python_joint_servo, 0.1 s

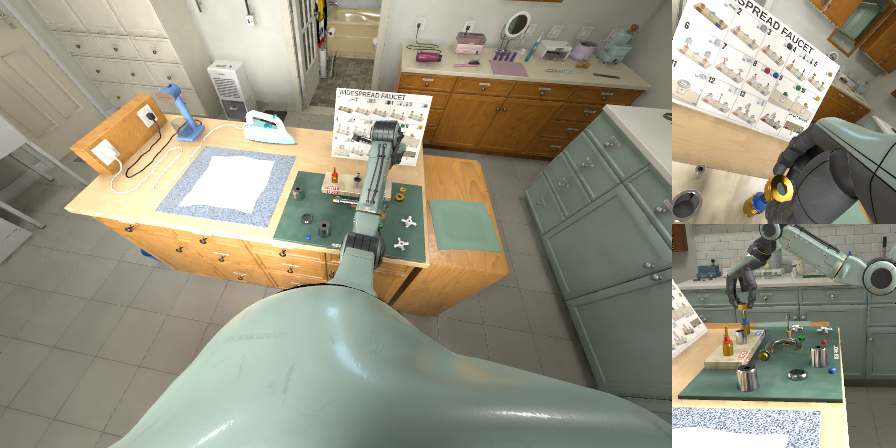R joints 25 41 82 -12 -87 16, 730 -323 147, 0 0 -100, 72 -70 0, 30, tips 20 31 148, 31 80 150, 8 80 150, -13 52 68. Torso joints 654. Camera 100 -13 762, 55 -10 -83, -18 -98 0
arm.servo_j([0.431, 0.711, 1.426, -0.203, -1.520, 0.284])
arm.gripper.move(0.030)
arm.move_thumb(0.020, 0.031, 0.148)
arm.move_index(0.031, 0.080, 0.150)
arm.move_middle(0.008, 0.080, 0.150)
arm.move_ring(-0.013, 0.052, 0.068)
torso.move(0.654)

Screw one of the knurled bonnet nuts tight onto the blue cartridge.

arm.servo_j([0.431, 0.706, 1.420, -0.202, -1.508, 0.286])
arm.gripper.move(0.016)
arm.move_thumb(0.021, 0.049, 0.144)
arm.move_index(0.030, 0.070, 0.147)
arm.move_middle(0.007, 0.072, 0.146)
